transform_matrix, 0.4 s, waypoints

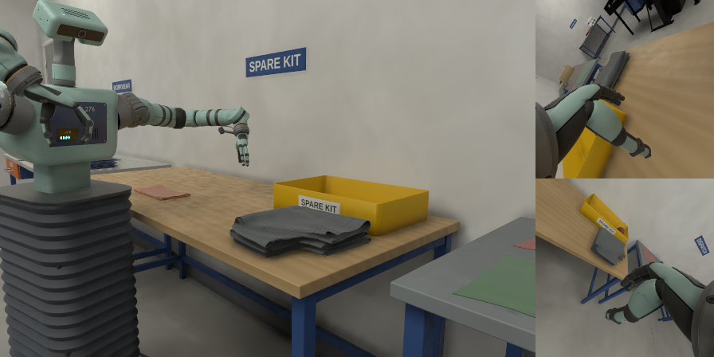R 464 -251 302, 6 7 -100, 64 76 9, 47, tips 13 10 105, 18 69 105, 4 69 105. L 318 538 167, 3 3 -100, -73 68 0, 81, tips 13 10 103, 18 -89 104, 3 -89 105. Base. Camera 1234 -700 349, -53 83 -16, 84 54 0
right matrix: -0.766 0.641 0.058 0.464 0.643 0.763 0.068 -0.251 -0.001 0.089 -0.996 0.302; gripper: 0.047; thumb: 0.013 0.010 0.105; index: 0.018 0.069 0.105; middle: 0.004 0.069 0.105
left matrix: -0.678 -0.735 0.026 0.318 -0.734 0.679 0.027 0.538 -0.038 -0.001 -0.999 0.167; gripper: 0.081; thumb: 0.013 0.010 0.103; index: 0.018 -0.089 0.104; middle: 0.003 -0.089 0.105
base: 0.000 0.000 0.000

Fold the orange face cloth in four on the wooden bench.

right matrix: -0.765 0.641 0.059 0.463 0.644 0.762 0.067 -0.251 -0.002 0.089 -0.996 0.302; thumb: 0.013 0.009 0.105
left matrix: -0.536 -0.844 0.013 0.158 -0.844 0.536 -0.011 0.523 0.002 -0.017 -1.000 0.168; middle: 0.003 -0.090 0.105
